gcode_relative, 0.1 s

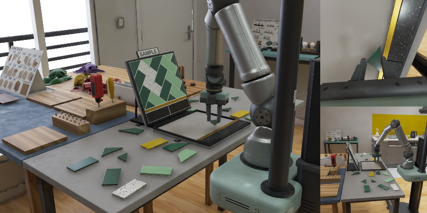R 375 -200 58, 0 0 -100, -97 -23 0, 34. Base. Camera -415 991 581, 64 -70 -31, -74 -67 -3

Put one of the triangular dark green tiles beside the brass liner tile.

G91 G1 X-1.2 Y-7.2 Z-2.5 A-0.1 B0.1 C-3.3 S24.0
